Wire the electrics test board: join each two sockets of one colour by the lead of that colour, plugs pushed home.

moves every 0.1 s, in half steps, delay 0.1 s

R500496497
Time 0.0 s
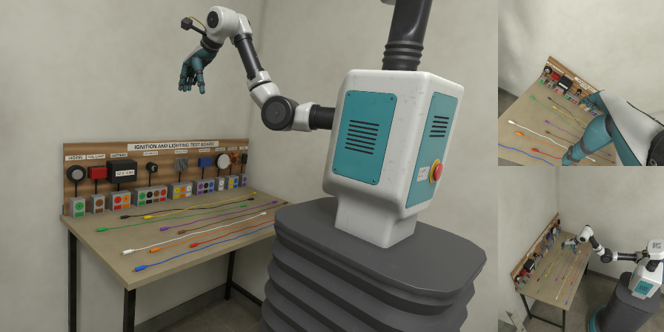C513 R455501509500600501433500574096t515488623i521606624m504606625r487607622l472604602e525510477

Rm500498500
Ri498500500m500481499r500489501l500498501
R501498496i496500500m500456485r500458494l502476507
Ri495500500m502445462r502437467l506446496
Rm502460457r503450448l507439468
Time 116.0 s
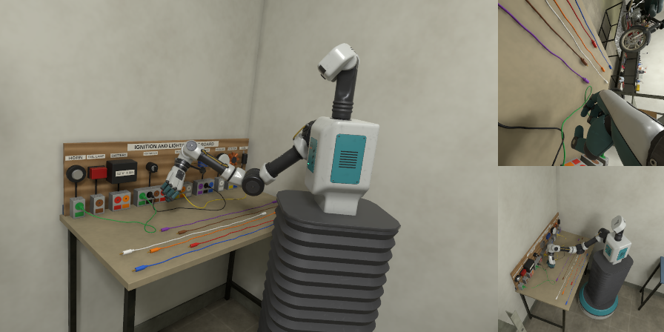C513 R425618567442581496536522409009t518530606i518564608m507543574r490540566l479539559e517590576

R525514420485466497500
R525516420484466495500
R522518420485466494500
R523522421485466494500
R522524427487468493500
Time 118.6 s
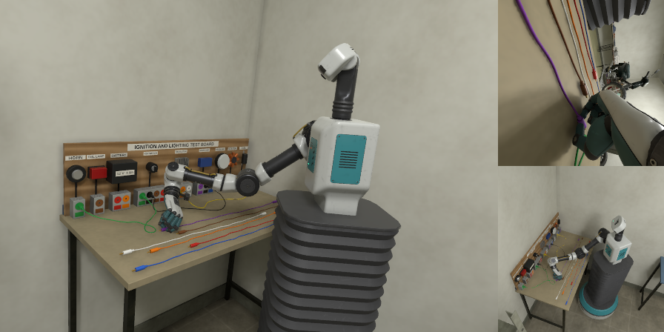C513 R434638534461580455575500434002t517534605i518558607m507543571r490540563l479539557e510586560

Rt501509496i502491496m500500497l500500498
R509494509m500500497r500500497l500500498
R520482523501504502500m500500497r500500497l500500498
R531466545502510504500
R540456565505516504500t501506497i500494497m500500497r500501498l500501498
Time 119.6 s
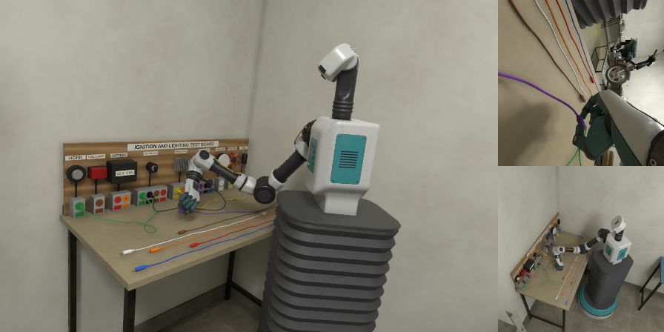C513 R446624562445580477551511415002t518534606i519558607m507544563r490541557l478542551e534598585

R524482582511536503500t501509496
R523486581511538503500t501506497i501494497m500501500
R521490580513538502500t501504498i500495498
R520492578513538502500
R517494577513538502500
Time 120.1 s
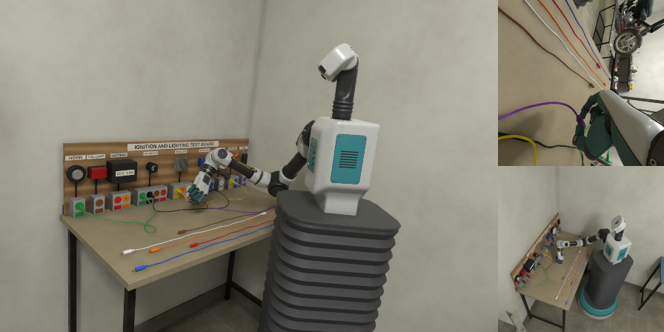C513 R452621584440580505520521404003t518534606i519558608m507545563r490543556l478542551e549594605

R516494576513536502500
R516494576513536500500
R513494575513538500500
R513496575512538498500
R511496574512538498500
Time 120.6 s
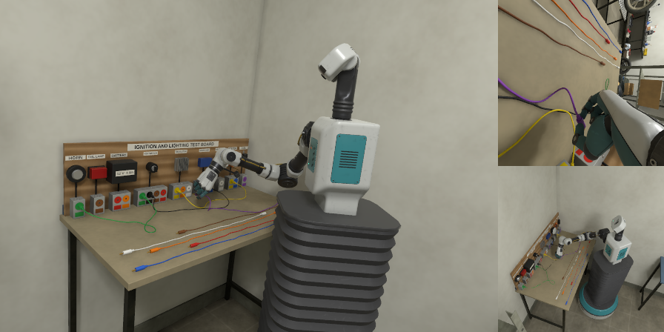C513 R455621604446578532489531406003t518534606i519558608m507545563r490543556l478542551e559586617

R509496575514538497500
R509496575514538497500
R506496574513538495500
R506498574513538495500
R503502573512538493500
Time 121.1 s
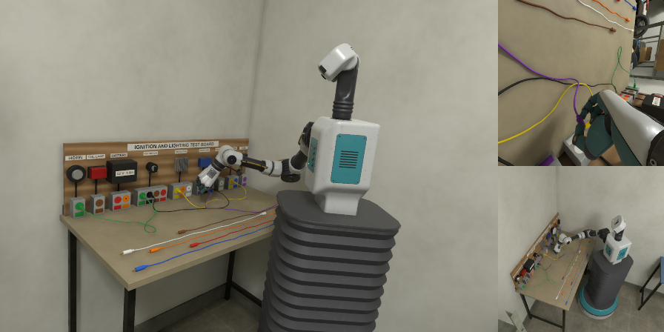C513 R458620625464575556460542418003t518534606i519558608m507545563r490543556l478542551e560582620

R503508573512536493500t500505498i501494497
R499514569511534494500
R497520561507530496500t500506497i501493496
R493522549504522495500t500507497
R493518533503514496500t500508496i501492495
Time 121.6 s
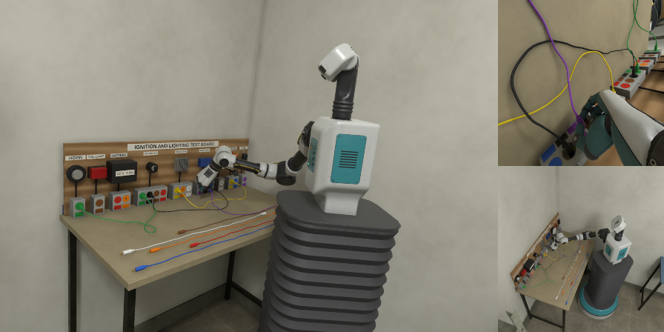C513 R458625643486572568442550435003t518534606i519557608m507545563r490543556l478542551e554586615

Rt500507497i501493496
Rt501506497
Rt501504498i501495497
hold
Rt500504498
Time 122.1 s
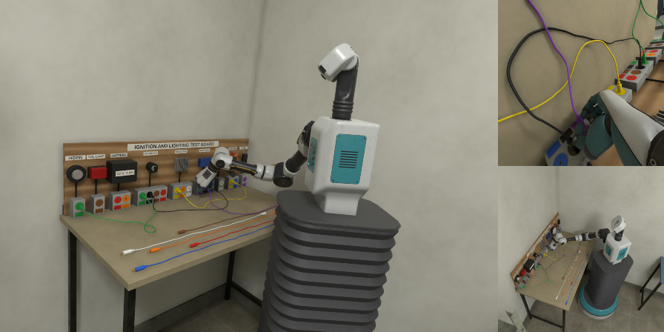C513 R458626645488572569441550437003t518534606i519557608m507545563r490543556l478542551e552587614

hold
R497496499
R492496502
R491496505
R491496505
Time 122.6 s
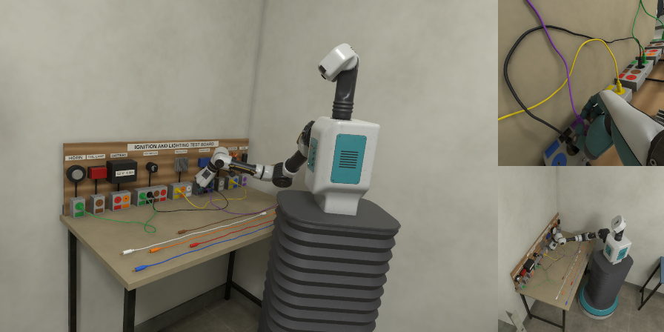C513 R456626645488572569441550437003t518534606i519557608m507545563r490543556l478542551e551587613

R492494507501500502500
R494496506
R497496504
hold
Rt499505498i501494497
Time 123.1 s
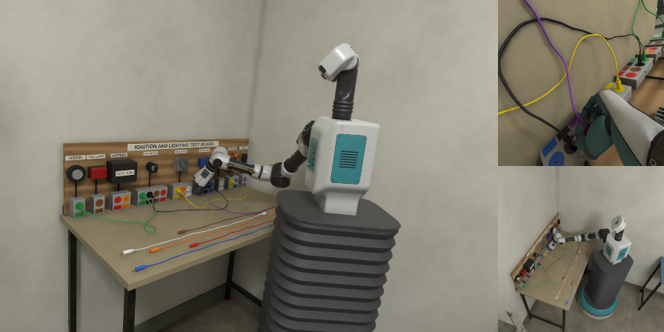C513 R455626647487571569441550437003t518534606i519557608m507545563r490543556l478542551e549587612

R500496500t499506498
hold
Rt500509496i502492496m500499501r500500501
R499494503501496502500t501515492i503487492l500500501
R498494505502494504500t502520488i504482487
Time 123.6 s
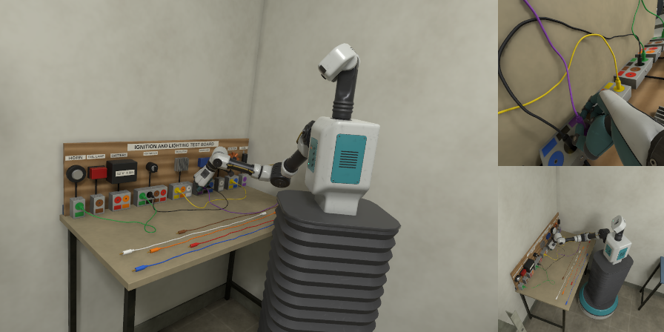C513 R455626647486571569441550437002t518534607i519557608m507545563r490543557l478542551e549587613

R498492508501492502500i503483488
R498492508499490498500t502522486i505481486m500501499r500500499l500500499
Rt502524484i505479484
hold
hold
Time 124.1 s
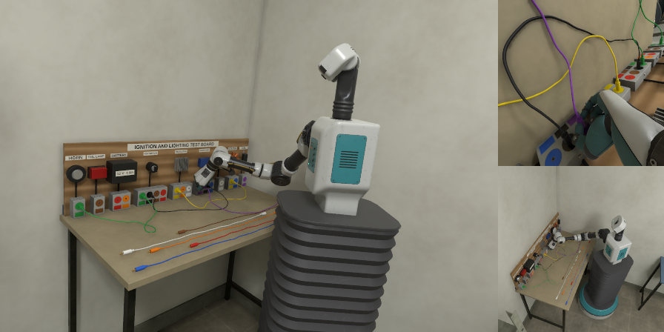C513 R454626648483572568445550433002t519534607i519557607m507545563r490543556l478542551e550586614

R495496507499496498500
R494496510496490497500
R491496512496488497500
R490496515498488496500
R490496515498490496500
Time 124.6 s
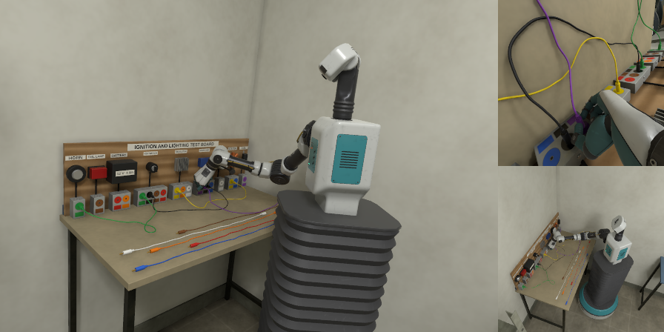C513 R453626649480574564451549428002t520534607i519557607m507545563r490543556l478542551e548584615

R489496513498492496500
R492496511
hold
hold
R496498505506514506500t499513493i502488494
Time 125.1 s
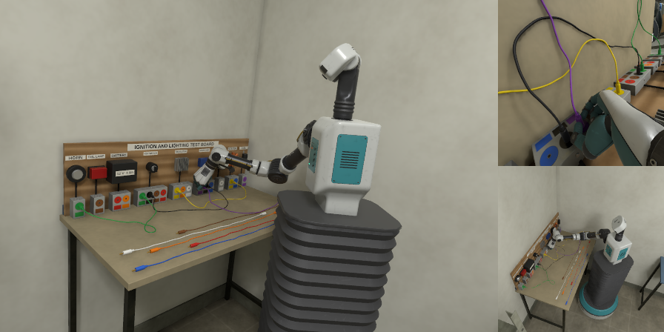C513 R453626649479575563454549426002t521534607i519557607m507545563r490543556l478542551e546583615

R501500497510524510500t499500500i500499500
R503500494509520509500t500497500i500502500
R504496491t501495500i500504499
R509486479t500494500i499507500m500499503r500499502l500499501
R514474463500498500500t498497500m500499506r500497503l501497503
